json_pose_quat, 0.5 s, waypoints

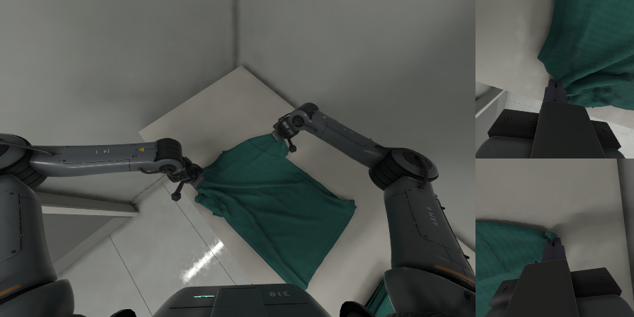R 617 -217 46, 39 -7 -92, 51 -81 28, 3. L 384 162 67, 7 -6 -100, -63 -78 0, 3. Base. Camera 216 -1 752, 36 -1 -93, -3 -100 0
{"right": {"position": [0.617, -0.217, 0.046], "rotation": [0.094, 0.935, 0.290, 0.179], "gripper": 0.003}, "left": {"position": [0.384, 0.162, 0.067], "rotation": [0.017, 0.942, -0.333, 0.045], "gripper": 0.003}, "base": [0.000, 0.000, 0.000]}

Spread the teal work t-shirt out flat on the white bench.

{"right": {"position": [0.645, -0.248, 0.037], "rotation": [0.138, 0.929, 0.270, 0.214], "gripper": 0.002}, "left": {"position": [0.429, 0.144, 0.041], "rotation": [0.014, 0.944, -0.327, 0.040], "gripper": 0.002}}
